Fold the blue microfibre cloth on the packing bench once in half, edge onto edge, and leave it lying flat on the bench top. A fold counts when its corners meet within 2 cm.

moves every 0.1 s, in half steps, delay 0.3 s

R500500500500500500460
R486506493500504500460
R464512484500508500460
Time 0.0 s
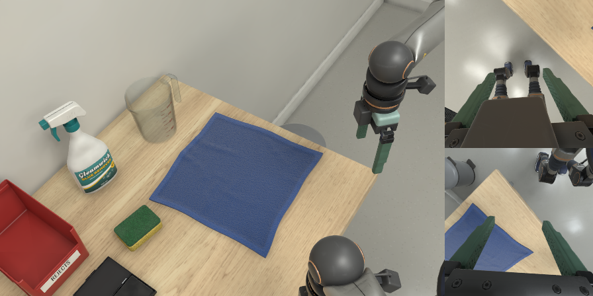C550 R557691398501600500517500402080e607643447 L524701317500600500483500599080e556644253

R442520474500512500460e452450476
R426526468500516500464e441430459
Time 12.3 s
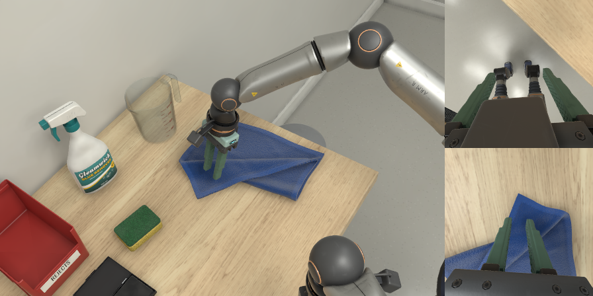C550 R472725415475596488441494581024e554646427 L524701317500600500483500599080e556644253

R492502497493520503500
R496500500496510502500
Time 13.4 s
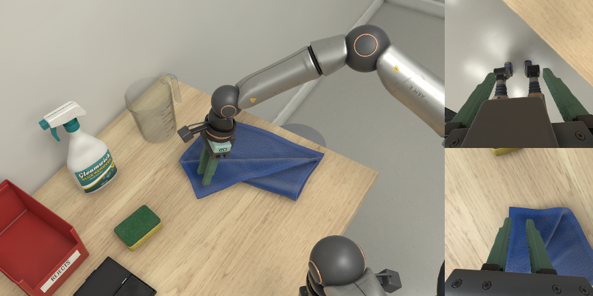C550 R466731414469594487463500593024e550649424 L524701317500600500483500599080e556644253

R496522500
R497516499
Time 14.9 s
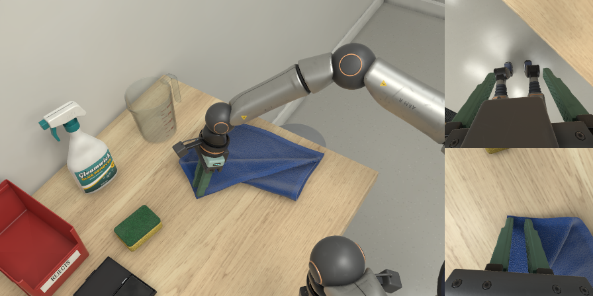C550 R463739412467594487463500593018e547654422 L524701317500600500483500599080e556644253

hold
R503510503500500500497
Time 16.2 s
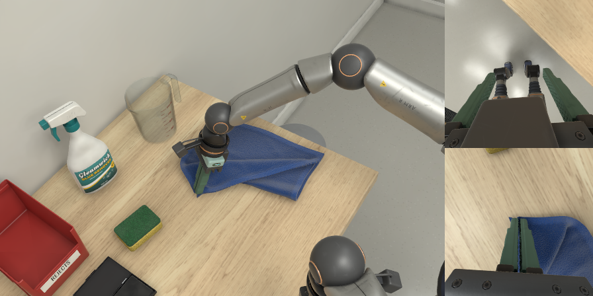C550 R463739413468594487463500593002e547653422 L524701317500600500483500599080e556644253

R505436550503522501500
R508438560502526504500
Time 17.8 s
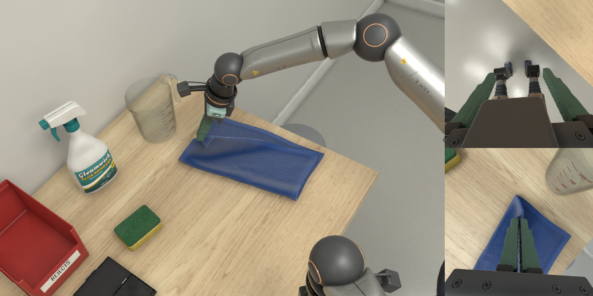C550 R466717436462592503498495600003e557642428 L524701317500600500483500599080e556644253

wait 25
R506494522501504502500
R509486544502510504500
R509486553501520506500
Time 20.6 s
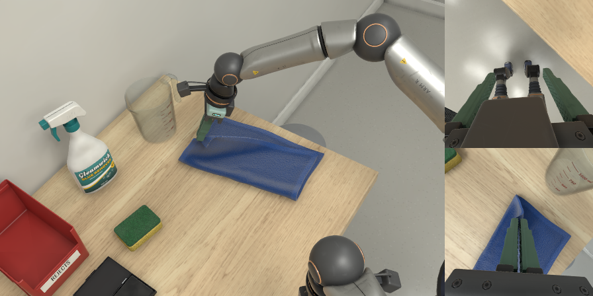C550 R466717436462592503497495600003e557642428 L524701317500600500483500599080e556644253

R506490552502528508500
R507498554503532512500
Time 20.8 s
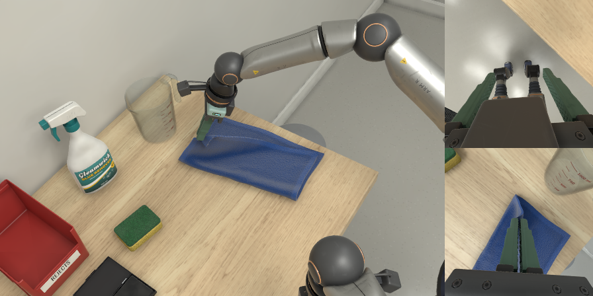C550 R466716438461592504499495600003e558642428 L524701317500600500483500599080e556644254

R508504556503532512500
R509516562501534513500
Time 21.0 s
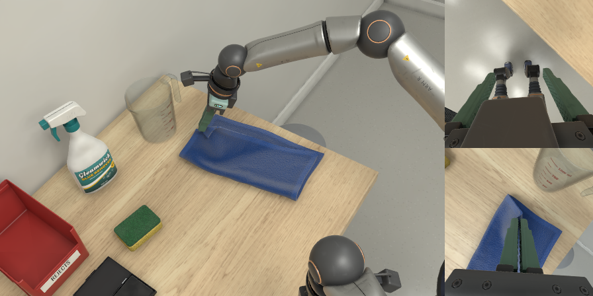C550 R468714445459591508508495600003e560641430 L524701317500600500483500599080e556644253

R509532562501532513500
R508552556500530515500
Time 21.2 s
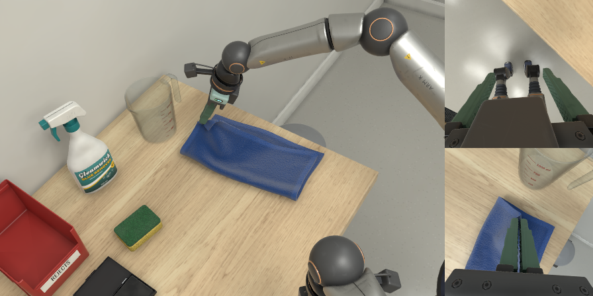C550 R468714451457589514521494598003e562640430 L524701317500600500483500599080e556644253

R508562547500526515500
R506560532501520511500
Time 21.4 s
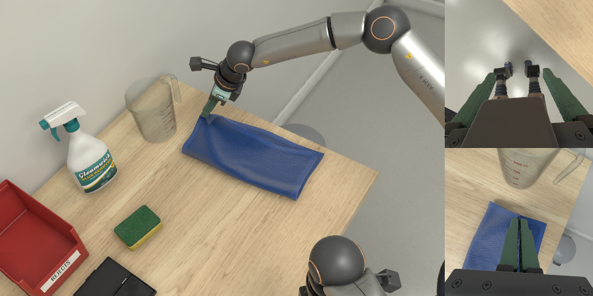C550 R469717458455587520533495594003e562641431 L524701317500600500483500599080e556644253

R501554517501514506500
R500540509500508504500
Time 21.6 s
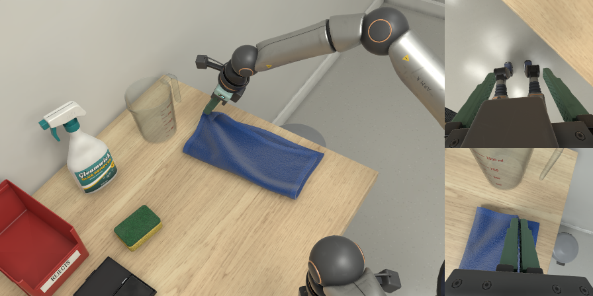C550 R470721462453585524541497591003e561642431 L524701317500600500483500599080e556644253

R502526504
R501512502
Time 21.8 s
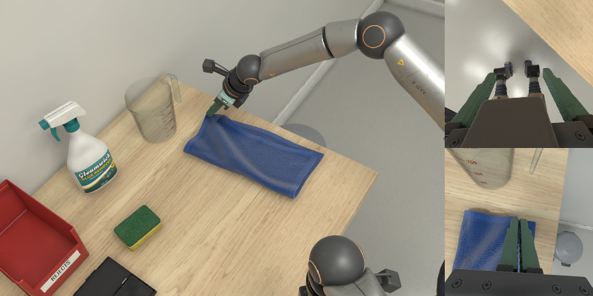C550 R471728466452583528548499588003e560644431 L524701317500600500483500599080e556644253

hold
hold
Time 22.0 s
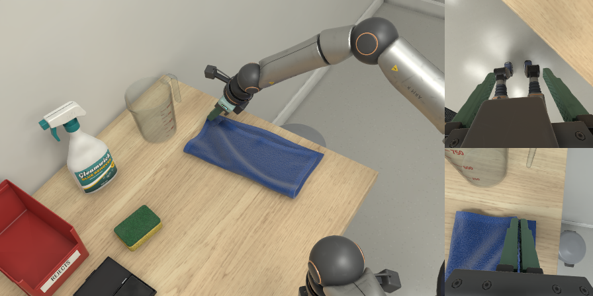C550 R471733467451582530552500586003e557646430 L524701317500600500483500599080e556644253

hold
hold
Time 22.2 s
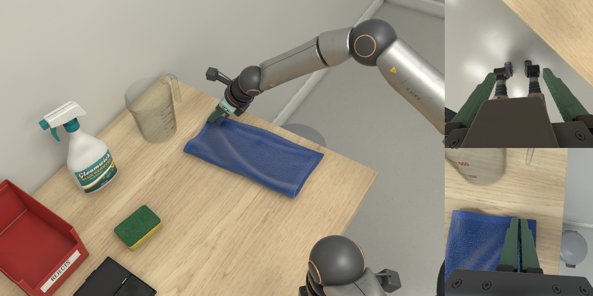C550 R471734468451582529551500586003e557647430 L524701317500600500483500599080e556644253

R500498500500502500540
R500496500500502500540
R499490498500500500540
R498486495501498502540
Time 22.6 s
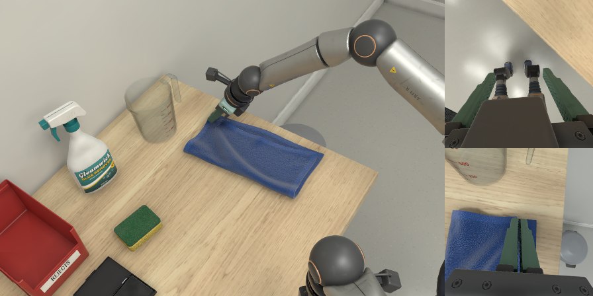C550 R471734468451582529552500586003e557647430 L524701317500600500483500599080e556644253

R497488488501498502540
R499492483501500502540
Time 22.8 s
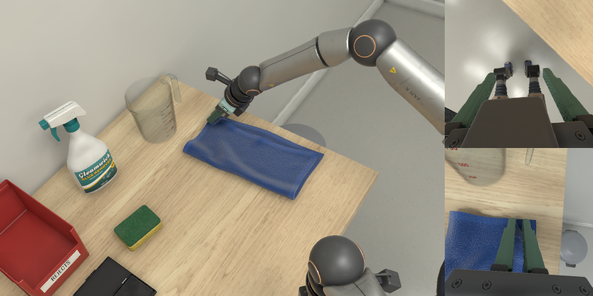C550 R471734468451582530552500585015e557646430 L524701317500600500483500599080e556644253

R501502484501500502538
R504510485
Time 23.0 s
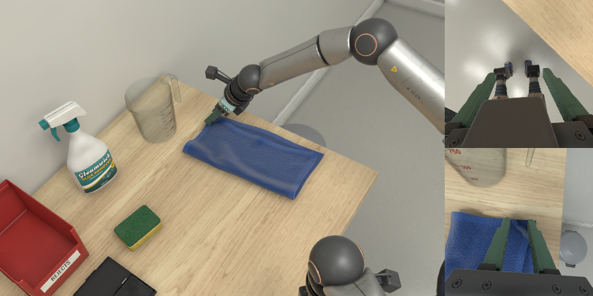C550 R470732467450582530551500586038e557645429 L524701317500600500483500599080e556644253

R504518489500498500500
R506520493
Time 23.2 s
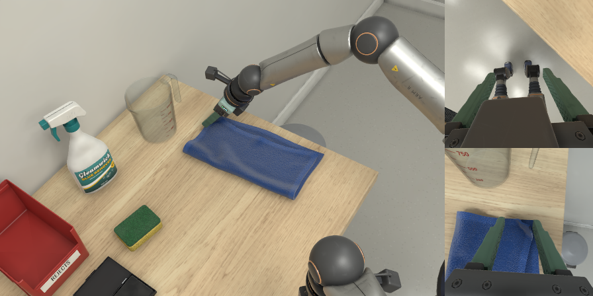C550 R470731465450581530552500586056e557643428 L524701317500600500483500599080e556644254

R509516500
R512508508
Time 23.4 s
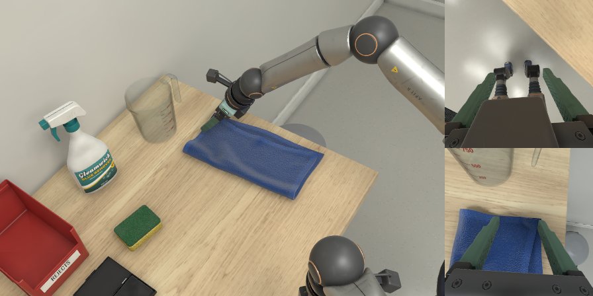C550 R471732464449581530551500586069e556643427 L524701317500600500483500599080e556644254

R520504519
R527500530
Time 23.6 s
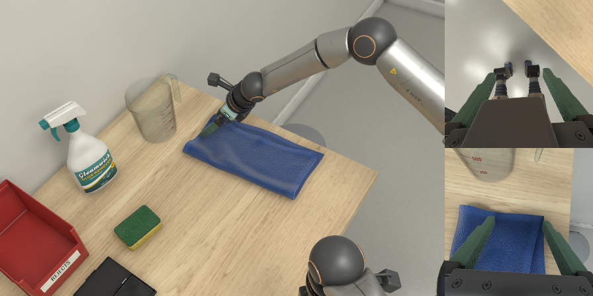C550 R471735463449581530551500586080e556643427 L524701317500600500483500599080e556644254

R537496534
R545492532
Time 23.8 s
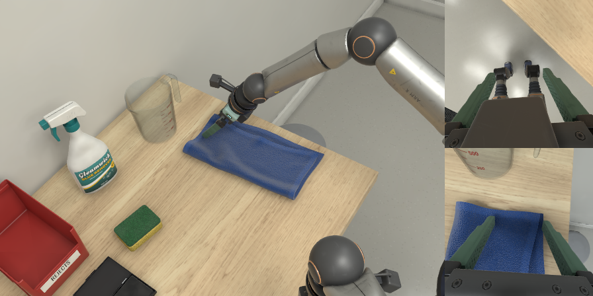C550 R473736464449581530551500586080e556643427 L524701317500600500483500599080e556644254

R558492522
R569494506
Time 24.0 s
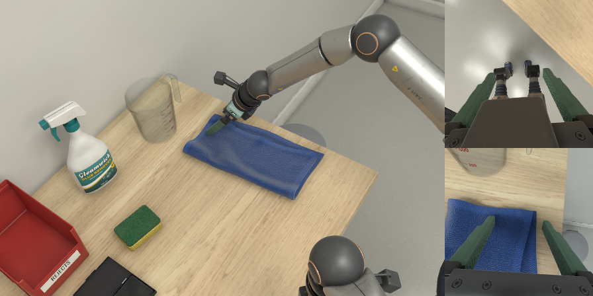C550 R476736468449581529551500586080e560642431 L524701317500600500483500599080e556644253

R579496481
R590498461
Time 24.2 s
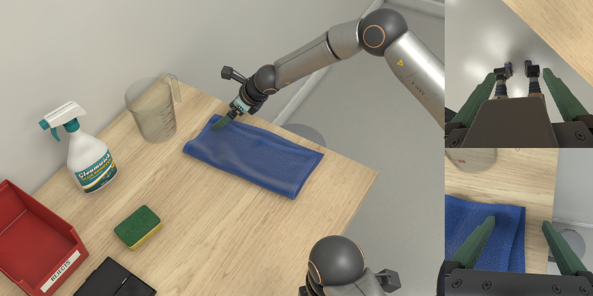C550 R480735470449581529551500586080e562642432 L524701317500600500483500599080e556644253

R596500450
R595500448e486452436
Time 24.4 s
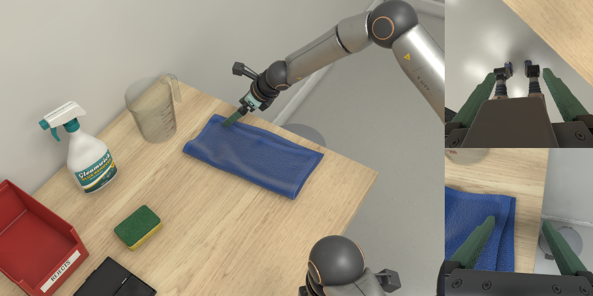C550 R490734471449581529551501586080e566633429 L524701317500600500483500599080e556644253

R590502448e527460481
R592502447e552464507
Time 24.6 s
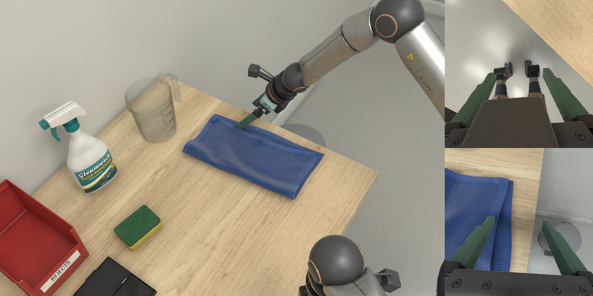C550 R500734466449581530551500586080e561626419 L524701317500600500483500599080e556644254

R591500445e559468513
R588494447e566470514
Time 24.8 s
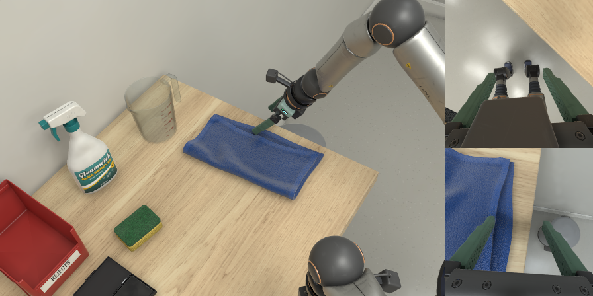C550 R510734461449581530551500586080e564622416 L524701317500600500483500599080e556644254

R570476457e585468518
R548462471e608470521
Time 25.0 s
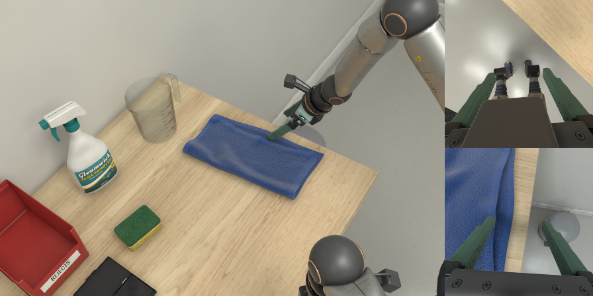C550 R518734456449580530551500586080e567620416 L524701318500600500483500599080e556644254

R527458483e608480521
R514460492502498499500e598492517
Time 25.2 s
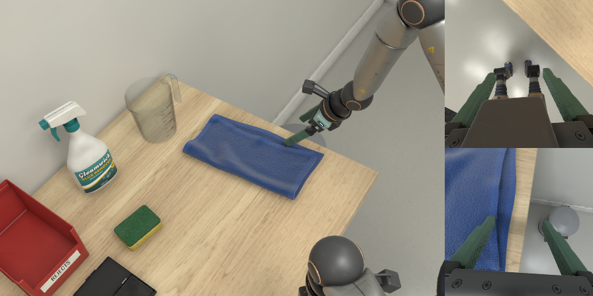C550 R528733450449581530551500586080e574616418 L524701317500600500483500599080e556644253

R507462497502500499500e588500515
R505462498e588508515
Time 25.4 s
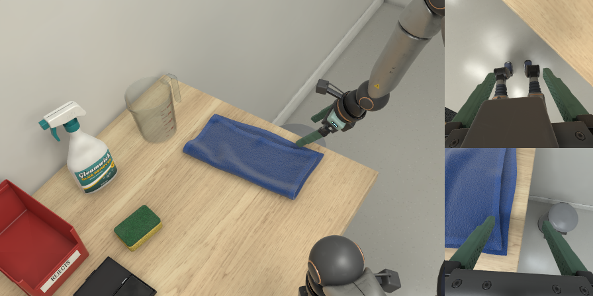C550 R534728446449581530551500586080e591612421 L524701317500600500483500599080e556644253

R505458498e586514516
R504454500e586522516
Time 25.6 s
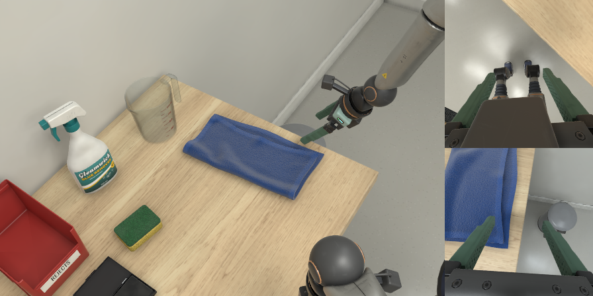C550 R535723446449580530551500586080e601612423 L524701317500600500483500599080e556644253

R503452501e581528514
R502452499e571532511
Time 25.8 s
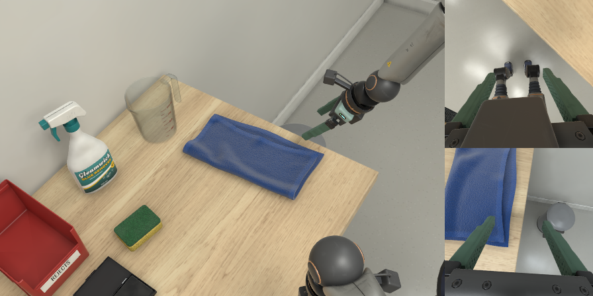C550 R535719445449580530551500586080e611614425 L524701317500600500483500599080e556644253

R502448499e561532509
R500442500e556532507
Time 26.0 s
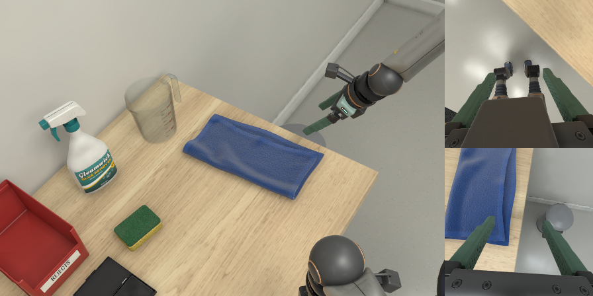C550 R536715445449580530551500586080e615615426 L524701317500600500483500599080e556644253

R500452500e540526506
R502476499e520514504
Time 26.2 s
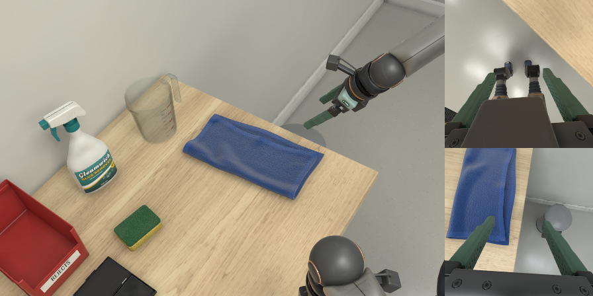C550 R536710445449581530551500586080e623618427 L524701317500600500483500599080e556644253

Re503504503
hold
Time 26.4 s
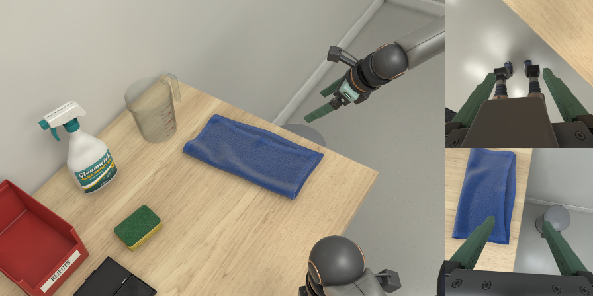C550 R536703445449581530551500586080e630622428 L524701317500600500483500599080e556644253

hold
hold
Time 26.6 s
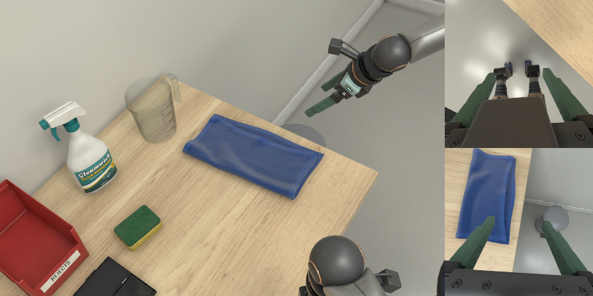C550 R536700445449581530551500586080e632624428 L524701317500600500483500599080e556644253

hold
hold
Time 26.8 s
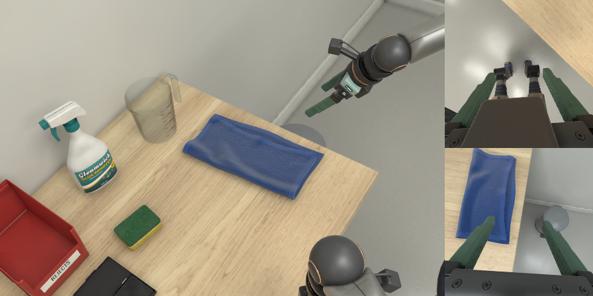C550 R536700445449581530551500586080e632624428 L524701317500600500483500599080e556644253

hold
hold
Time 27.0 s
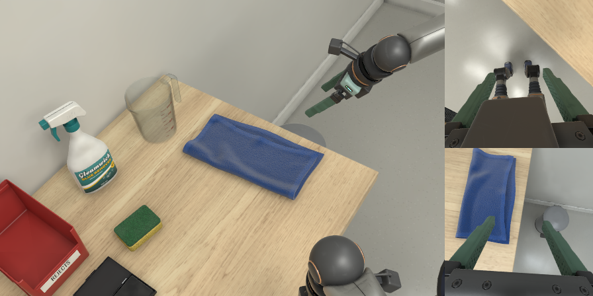C550 R536700445449581530551500586080e632624428 L524701317500600500483500599080e556644253

hold
hold
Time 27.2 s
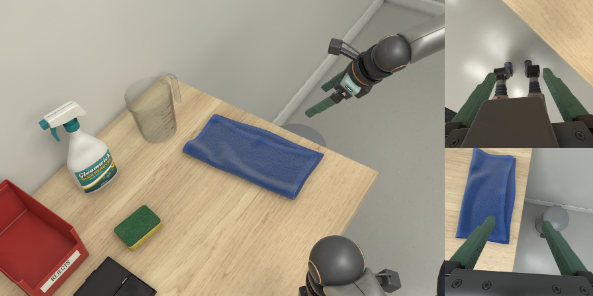C550 R536700445449581530551500586080e632624428 L524701317500600500483500599080e556644253

hold
hold
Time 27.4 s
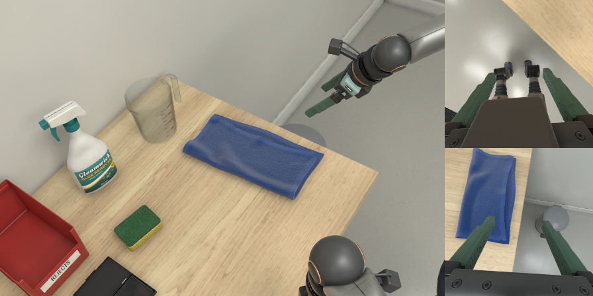C550 R536700445449581530551500586080e632624428 L524701317500600500483500599080e556644253

done
